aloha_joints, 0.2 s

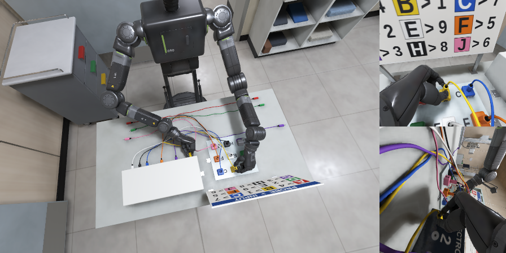R joints 53 34 -82 91 11 -20 -15, 563 -46 45, 84 0 -54, 0 100 0, 2, tips 14 33 125, 16 55 127, 7 45 63, -10 43 56, -22 42 51. L joints 48 11 -12 50 38 -53 17, 690 178 66, 9 -54 -84, -98 -17 0, 0, tips 15 -37 124, 17 -60 125, 6 -45 62, -11 -43 56, -22 -42 51. Torso joints 351. Base. Camera 770 -48 1003, -36 3 -93, 19 98 -5
[0.837, 0.190, -0.205, 0.877, 0.669, -0.929, 0.294, 0.00, 0.015, -0.037, 0.124, 0.017, -0.060, 0.125, 0.006, -0.045, 0.062, -0.011, -0.043, 0.056, -0.022, -0.042, 0.051, 0.926, 0.593, -1.435, 1.582, 0.186, -0.347, -0.265, 0.02, 0.014, 0.033, 0.125, 0.016, 0.055, 0.127, 0.007, 0.045, 0.063, -0.010, 0.043, 0.056, -0.022, 0.042, 0.051, 0.351, 0.000, 0.000, 0.000]

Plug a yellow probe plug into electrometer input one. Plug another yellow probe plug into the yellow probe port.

[0.838, 0.184, -0.210, 0.894, 0.653, -0.940, 0.317, 0.00, 0.016, -0.053, 0.118, 0.018, -0.044, 0.119, 0.006, -0.045, 0.062, -0.011, -0.043, 0.056, -0.022, -0.042, 0.050, 0.946, 0.584, -1.445, 1.552, 0.204, -0.332, -0.269, 0.00, 0.017, 0.057, 0.116, 0.021, 0.032, 0.117, 0.006, 0.045, 0.063, -0.011, 0.042, 0.057, -0.022, 0.042, 0.050, 0.351, 0.000, 0.000, 0.000]
